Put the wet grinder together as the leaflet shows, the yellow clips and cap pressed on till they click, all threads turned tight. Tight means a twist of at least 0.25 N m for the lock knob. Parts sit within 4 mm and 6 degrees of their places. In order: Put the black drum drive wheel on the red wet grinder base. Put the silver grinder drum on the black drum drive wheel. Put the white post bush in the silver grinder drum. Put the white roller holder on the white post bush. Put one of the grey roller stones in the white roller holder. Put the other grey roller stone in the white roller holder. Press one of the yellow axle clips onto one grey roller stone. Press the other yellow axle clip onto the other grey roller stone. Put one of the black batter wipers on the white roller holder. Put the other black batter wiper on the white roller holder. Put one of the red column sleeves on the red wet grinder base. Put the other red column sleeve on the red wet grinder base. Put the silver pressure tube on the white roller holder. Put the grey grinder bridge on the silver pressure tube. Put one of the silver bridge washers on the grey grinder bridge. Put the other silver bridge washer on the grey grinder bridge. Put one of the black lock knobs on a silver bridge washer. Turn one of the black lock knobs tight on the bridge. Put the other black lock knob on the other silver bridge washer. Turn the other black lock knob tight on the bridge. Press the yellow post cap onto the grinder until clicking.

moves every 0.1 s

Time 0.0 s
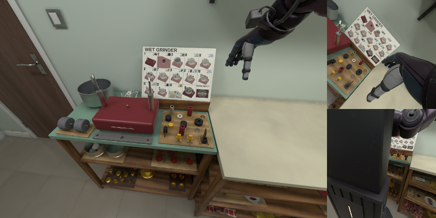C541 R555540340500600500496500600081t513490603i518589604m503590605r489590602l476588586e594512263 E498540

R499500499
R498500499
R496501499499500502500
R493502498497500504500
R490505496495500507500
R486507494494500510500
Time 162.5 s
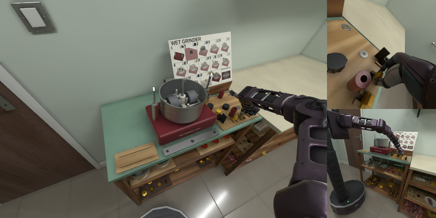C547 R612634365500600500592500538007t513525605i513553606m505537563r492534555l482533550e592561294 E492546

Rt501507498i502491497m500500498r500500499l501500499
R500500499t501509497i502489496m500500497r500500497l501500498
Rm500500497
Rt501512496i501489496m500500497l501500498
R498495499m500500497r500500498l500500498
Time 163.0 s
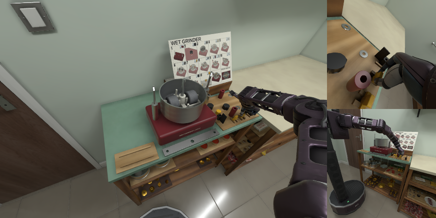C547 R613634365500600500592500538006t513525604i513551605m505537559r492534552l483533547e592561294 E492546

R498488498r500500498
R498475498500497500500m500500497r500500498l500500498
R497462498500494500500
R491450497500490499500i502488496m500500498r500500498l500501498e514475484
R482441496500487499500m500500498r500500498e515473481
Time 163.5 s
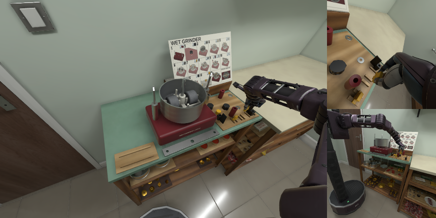C547 R610617364500600501588499548006t513525604i513551605m506537555r492534549l482533544e597554289 E492546

R472439494500484499500e514476480
R463442492499482499500e511480482
R455447491499481499500m500501499r499501499l500501499e507481486
R448452490499480499500
R444458490499479499500
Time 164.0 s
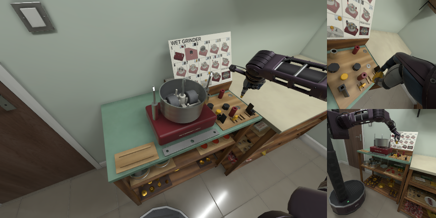C547 R590590361502600501568498573007t513525604i513551605m506538553r491535548l482535543e601543281 E492546

R441462490499477500500e495480500
R438464491499476500500r500501499e491475503
R436466490499476499500e487471505
R435469491499477499500e484473508
R434472491499477499500e480473510
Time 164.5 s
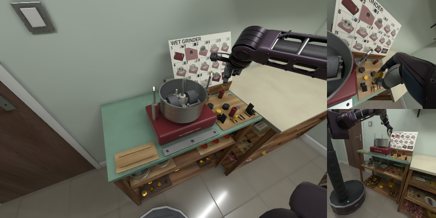C547 R559573356504600501534498594007t513525604i513551605m506538553r491536547l482535543e597531283 E492546

R433474491499476499500e477472511
R432475491499476499500e474474512
R432478491499478500500e472478514
R431481492499479500500e469482516
R432490494499480500500e467486518
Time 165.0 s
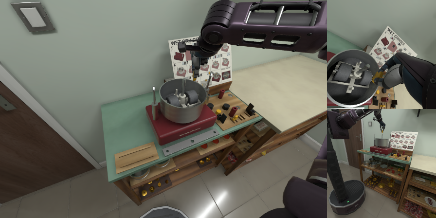C547 R526562353506600502496499600007t513525604i513551605m506538553r491536547l482535543e583518290 E492546

R432501495500480500500e464492520
R441517496500482500500e470503521
R458536497500484500500e482517522
R477545499500487500500
R490543500500491500500
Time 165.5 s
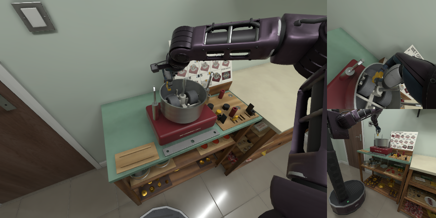C547 R504576351506600503468499595007t513525604i513551605m506538553r491536547l482535543e571521300 E492546

R496534499500494500500
R497524498500496501500
R498514499
R500506499
R500501499500500500500
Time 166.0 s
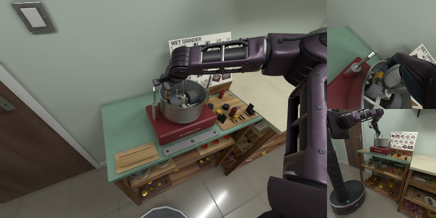C547 R504585352505600503464499593007t513525604i513551605m506538553r491536547l482535543e571528302 E492546

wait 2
R499500499
R498502499
R498504500
R498505500
R499505499
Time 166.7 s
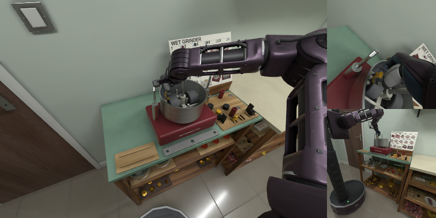C547 R503587352505600503464499593007t513525604i513551605m506538553r491536547l482535543e571528303 E492546

R499506499
R499506499
R499505499
R499505499
R499505499
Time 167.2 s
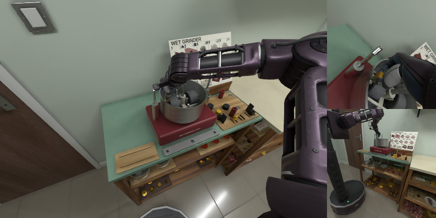C547 R503589352505600503464499593007t513525604i513551605m506538553r491536547l482535543e571530304 E492546

R499506499t502512496i502489496r500501500
R499506499
R499505499
R499505499
R499505499e499500500
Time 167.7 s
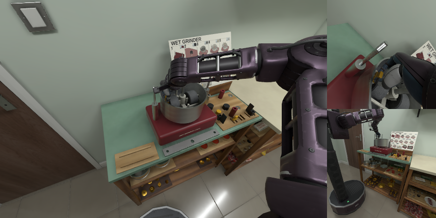C547 R503593352505600503464499593006t513526604i513551605m506538553r491536547l482535543e570532304 E492546

R499506499
R499505498
R499507499
R499508499
R500509500
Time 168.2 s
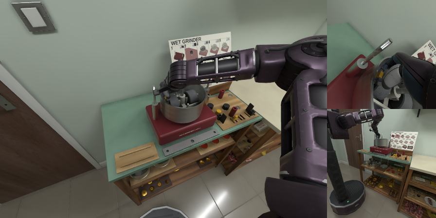C547 R503594352505600503464499593006t513526604i513551605m506538553r491536547l482535543e570532305 E492546

R500511500
R501510500
hold
R502505501
R502503501
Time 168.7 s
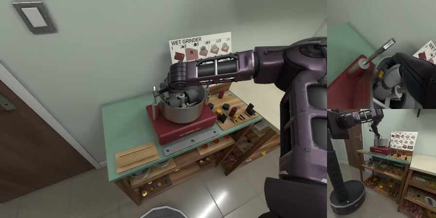C547 R503595352505600504463498593006t514526603i513551605m506538553r491536547l482535543e570532306 E492546

R502501500
R501500500
R500498499
R499497499
R499496499
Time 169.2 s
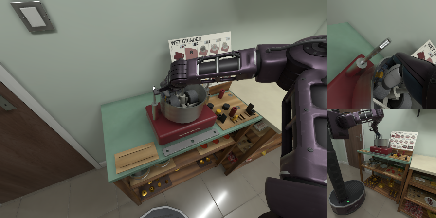C547 R503594352505600503464499593006t513526603i513551605m506538553r491536547l482535543e570532304 E492546

R499496499
R498496499
hold
R498498499
hold
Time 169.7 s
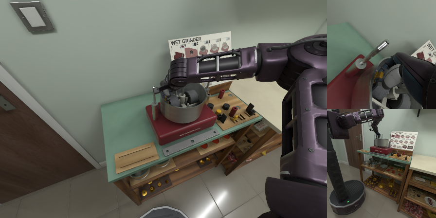C547 R503593352505600503464499593007t513526604i513551605m506538553r491536547l482535543e570531304 E492546

hold
Rt501506499i501493498
R499497498t500501500i500499500
Rt500498500i500502500
R499496498t500497500i500504500
R499491499t500496500i500504500
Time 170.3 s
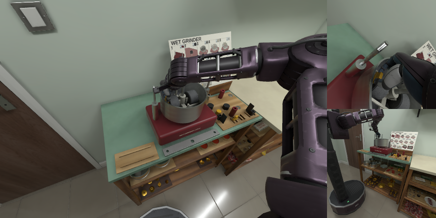C547 R503592352505600503464499593010t513523604i513554605m506538553r491536547l482535543e570531304 E492546

R500483499t500497500
R500470499500503500500i500504500m500499504r500498502l500500502e499482493
R502457498500507500500t500499500m500500505r500499503l500499503
R509446498500512500500m500500505r500498505l500498505
R520444497500516499500t500499501m500500505r500500504l500499503
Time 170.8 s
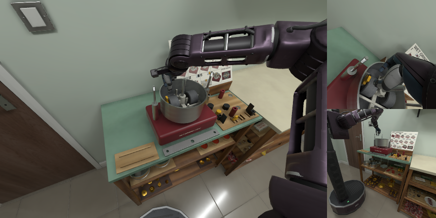C547 R505575352505600503472499596016t513520604i513559605m506538558r492535550l482533546e571522300 E492546

R539460498500519499500r500500502l500500503e516482480
R555482500499521499500t500499500m500499503r500500502e525486476
R565502502499523499500e529496477
R566514503499524499500r500500502l501500501e530506481
R564522504500525499500e528514486
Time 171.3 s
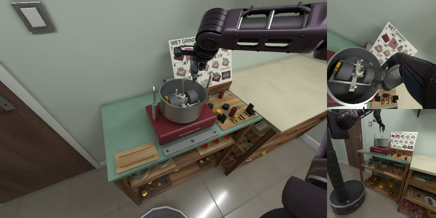C547 R532567352506600499509500600016t512519604i513559605m506537562r492534554l482533549e582518290 E492546

R563525505500525499500r500500501e525517489
R563529505499526498500e522518491
R562530505499526498500r500499501e518519494
R561533506499526498500l500499501e515520496
R560535507500526499500e512520498
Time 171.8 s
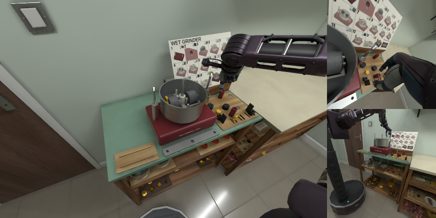C547 R563582355506600495551501586016t512519604i513559605m506537562r492534555l482533550e593527285 E492546

R558537507500525499500
R556539507500525498500
R553544507500524498500
R547548507500522498500
R538551505500519499500
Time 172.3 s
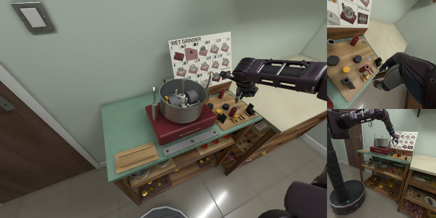C547 R591603358505600492582501557016t512519604i513559605m506537562r492533556l482532550e595538288 E492546

R527551504500515499500
R516546503501512499500
R508538501501509499500
R502528500501506499500e495522508
R500519499
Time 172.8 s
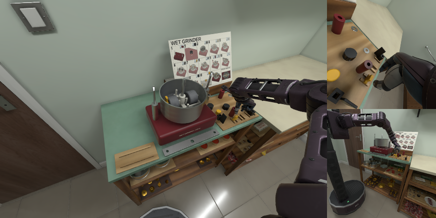C547 R599624360504600491592500539016t512519604i513559605m506537562r492533556l482532550e591549294 E492546

R500509499500501500500
hold
hold
hold
R499504499
R499509499
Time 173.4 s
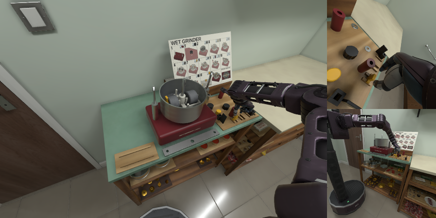C547 R600627360503600491592500538016t512519604i513559605m506537562r492533556l482532550e591552295 E492546

R499514499
R499516499
R499513499
R499510499
hold
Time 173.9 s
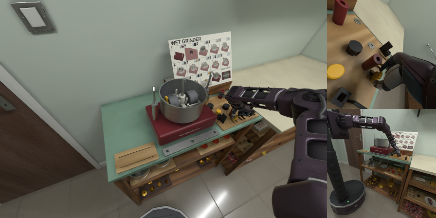C547 R599633360503600491592500538016t512519604i513559605m506537562r492533556l482532550e589555296 E492546

hold
hold
Rt500504500i499495500
hold
Rt500504500i500495500
Rt500504500i501495500
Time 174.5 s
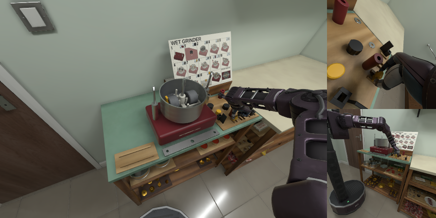C547 R600634360503600491592500538010t513523604i512555605m506537562r492533556l482532550e589556297 E492546

hold
Rt500503500i500497500
Rt500501500i500497499
Rt501506498i501492497m500500499r500500499l500501499
Rt501510497i502487496m500500497r500500497l501500498
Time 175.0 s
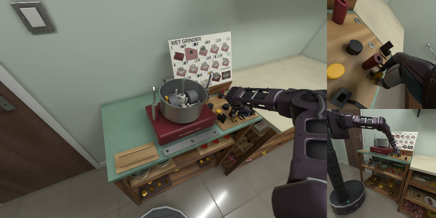C547 R600634360504600491592500538007t513525604i513552605m506537562r492533555l482533550e589556297 E492546

Rt501512496i502487496l501500498
Rm500500497l501500498
Rm500500497r500500498l501500498
R499498499r500500498
R499493499500499499500m500500497r500500498l500500498
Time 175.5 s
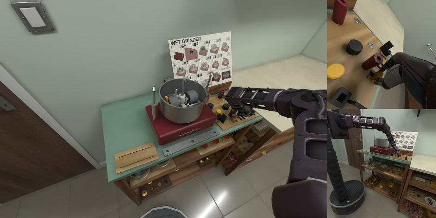C547 R600634360504600491592500538006t513525604i513551605m506537557r492533552l483533547e589556296 E492546

R499484499500498499500
R498472498500495500500m500500498r500500498l500500498
R497461498500490501500m500500498r500500498
R495450497500483501500
R491441497501478501500
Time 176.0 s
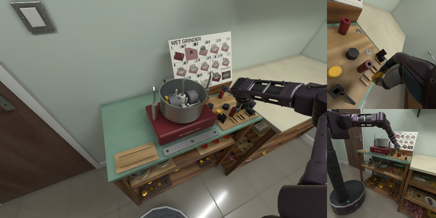C547 R599621360505600491588500548006t513525604i513551605m506537554r492533549l482533545e595549290 E492546

R484438495501474501500m500501499r500501499l500501499
R478439495500472501500
R470444494500470501500e512485479
R463450495500469501500e507486485
R455457495500468501500r499501499l500501499e503488491
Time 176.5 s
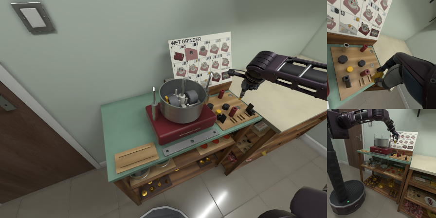C547 R587590358506600496551500586007t513525604i513551605m506538553r492534548l482534544e603541278 E492546

R450465495500469501500e499490497
R444472497500469502500e495489503
R440479499500469502500e491489509
R437488503500470502500r500501499e486490516
R436495506500471502500e481490521
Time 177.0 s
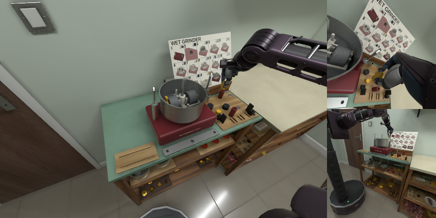C547 R559577357506600500499500600007t513525604i513551605m506538553r491535547l482535543e599535281 E492546

R441502512500475502500
R451508517500479501500
R469515521500484501500
R486519521500489501500
R496519514500494501500
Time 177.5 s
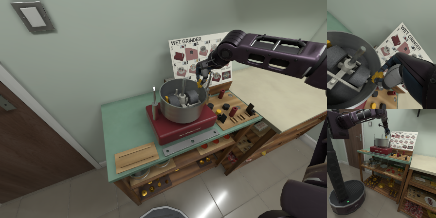C547 R540581365505600501466500594007t513525604i513551605m506538553r491536547l482535543e590534292 E492546

R499515505501497501500
R500508500
hold
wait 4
R499500499
hold
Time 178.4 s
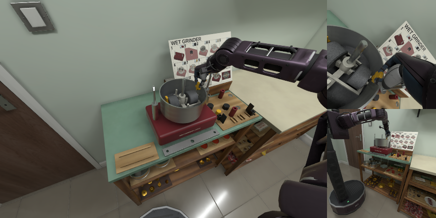C547 R540585367504600502463499593007t513525604i513551605m506538553r491536547l482535543e590537293 E492546

hold
hold
R499500499499500501500
R499502499498500502500
R499504499498500502500
R499505499
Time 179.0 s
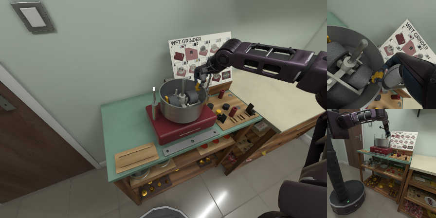C547 R540586367502600500463501593007t513525604i513551605m506538553r491536547l482535543e590537293 E492546

R499505499499500500500
R499506499
R499506499
R499505499
R499505499
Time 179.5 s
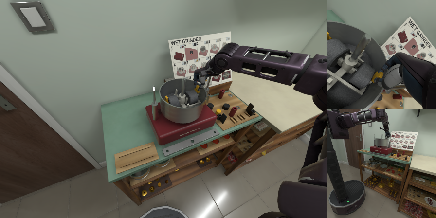C547 R540590367502600499463502593007t513525604i513551605m506538553r491536547l482535543e589539294 E492546

R499505499
R499505499
R499505499
R499506499
R499506499
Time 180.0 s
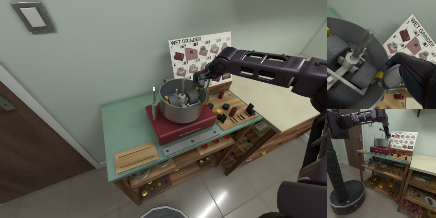C547 R540593367502600499463502593007t513525604i513551605m506538553r491536547l482535543e589540294 E492546

R499505499e500500500
R499505499e500500500
R499506499e500501500
R499508499e500501500
R499509499e500503501
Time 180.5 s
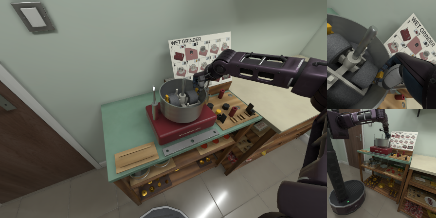C547 R539594368502600500463501593006t512526604i513551605m506538553r491536547l482535543e589540295 E492546

R499511499
R499512499
hold
R499510499
R498507499
